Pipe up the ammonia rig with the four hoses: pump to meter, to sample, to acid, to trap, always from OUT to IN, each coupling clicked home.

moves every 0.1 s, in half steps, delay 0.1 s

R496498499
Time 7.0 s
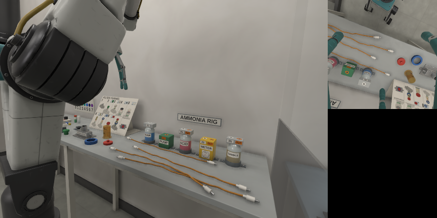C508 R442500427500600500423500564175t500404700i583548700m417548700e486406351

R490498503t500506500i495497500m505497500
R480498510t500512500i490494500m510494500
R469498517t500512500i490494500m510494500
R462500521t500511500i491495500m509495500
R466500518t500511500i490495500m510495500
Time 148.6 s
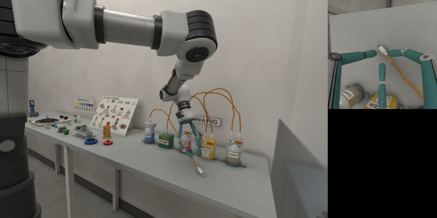C508 R538570406523588459457547577028t500480699i518511699m483510699e517467352

R510554485502486499500
R506542490500488500500
R500528494500494500500
R499518498
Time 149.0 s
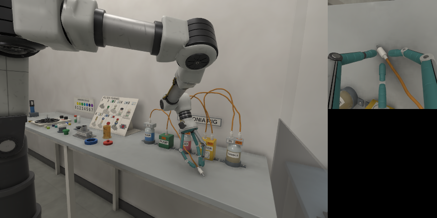C508 R540580403526589462451546574028t500480699i518511699m483510699e517471350

R498510499
hold
hold
hold
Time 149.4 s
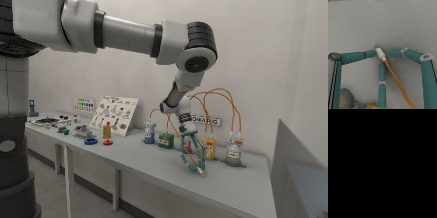C508 R541583403526589462450546573028t500480699i518511699m483510699e517473351

Rt500503500i491494500m510494500
Ri483489493m517490493
Ri483490493m517490493
Ri483490492m517490492
Ri482493492m519494492
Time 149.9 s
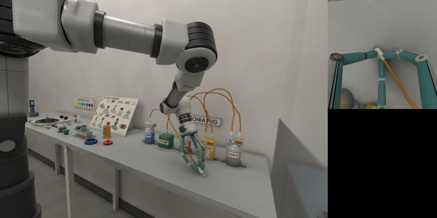C508 R541583403526589462450546573011t500482699i509503696m492502696e517473351

Ri481495492
Rt500503500i481497492m518498492
Rt500504500
Rt500506500
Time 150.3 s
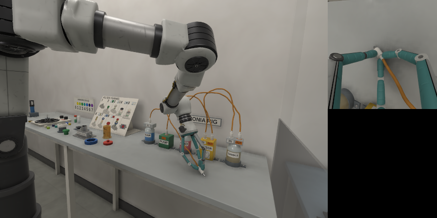C508 R541583403526589462450546573010t500481700i508501695m493500696e517473351

hold
hold
hold
hold
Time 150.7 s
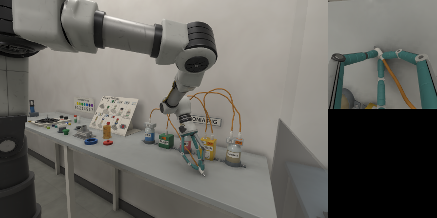C508 R541583403526589462450546573009t500483700i508502696m493501696e517473351

R496478501e501488498
R497458503502500499500e503476489
R498428507513504501500e507458467
R499408511524506504500e511454441
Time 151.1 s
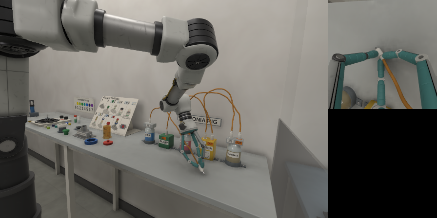C508 R541579404526589462450546574009t500483700i508502696m493501695e517471350

R500392521535510507500
R498386532544512509500
R498386544549516511500
R499390554551516513500
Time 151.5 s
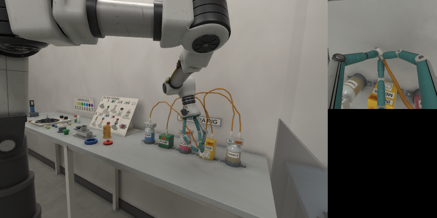C508 R541562409521596481453527584009t500483700i508502696m493501695e519463338

R499400563550516515500
R498410569550516517500
R498420575551518519500e496488464
R497432580551518521500
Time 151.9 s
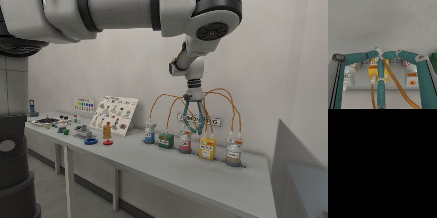C508 R540545422512599509461496592009t500483700i508502696m493501695e518460326

R496446582550518523500
R496460584551516525500
R495482580551516525500
R496500574549514528500
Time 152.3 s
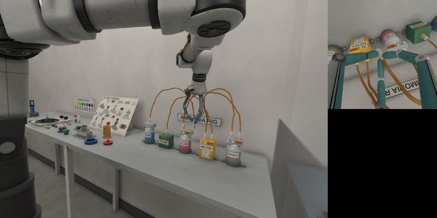C508 R539536438500593537474464590009t500483700i508502696m493501695e518459322

R494514562544512525500
R497520549534510519500
R496528537522506513500
R493526529
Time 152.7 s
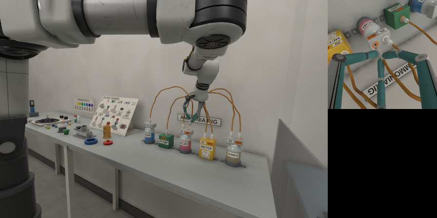C508 R538538450492581558486441580009t500483700i508502696m493501695e518465320

R495520518
hold
hold
hold
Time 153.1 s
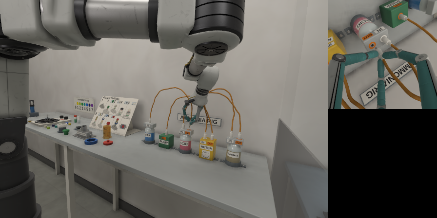C508 R538542453490579561488438578009t500483700i508502696m493501695e518468322

hold
hold
R495498504495500495500
R493498506490500493500
R492498508485500492500
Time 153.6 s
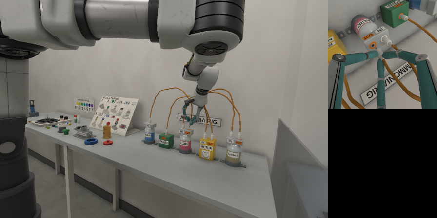C508 R538542453491580560487440579009t500483700i508502696m493501695e518468322

R492500508483500490500
R493500506483500490500
R493500506483500490500
R495502504
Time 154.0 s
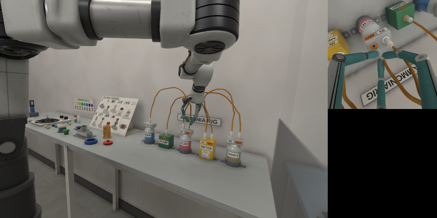C508 R538543454496586552484448584009t500484700i508502696m493501695e519466328

R494504502
R496502499498502499500
hold
hold
